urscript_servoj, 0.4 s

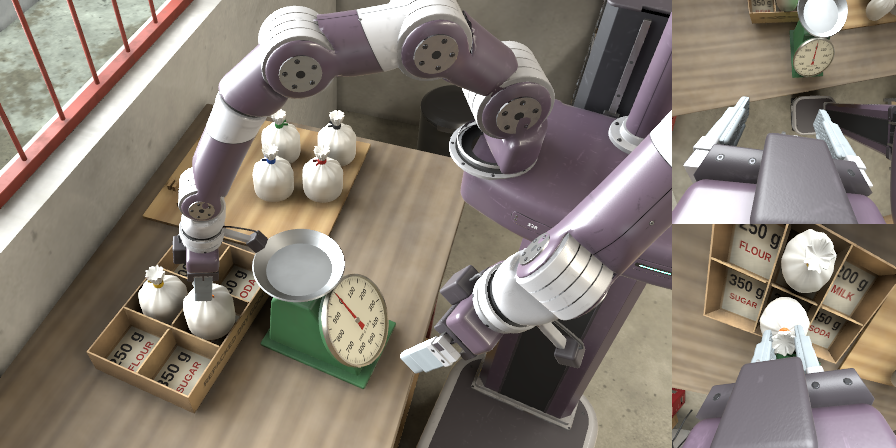R joints 55 50 33 71 0 18 0, 330 -575 947, 8 -12 -99, -82 -58 0, 30. L joints -33 31 3 99 40 44 -97, 391 -148 1198, -10 -46 -88, -98 21 0, 94. Torso joints 884. Base. Camera 819 -62 1862, -59 -31 -75, -46 89 -1
servoj([0.9612, 0.8652, 0.5773, 1.2310, -0.0008, 0.3207, -0.0067]) # right
rq_move(173) # right
servoj([-0.5828, 0.5404, 0.0593, 1.7205, 0.6911, 0.7602, -1.6969]) # left
rq_move(0) # left
set_torso([0.884])
set_base([0.000, 0.000, 0.0000])

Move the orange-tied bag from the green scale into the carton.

servoj([0.9613, 0.9435, 0.5798, 1.1812, -0.0003, 0.2870, -0.0070]) # right
rq_move(255) # right
servoj([-0.5822, 0.5394, 0.0599, 1.7220, 0.6918, 0.7600, -1.6984]) # left
set_base([0.000, 0.000, -0.0006])
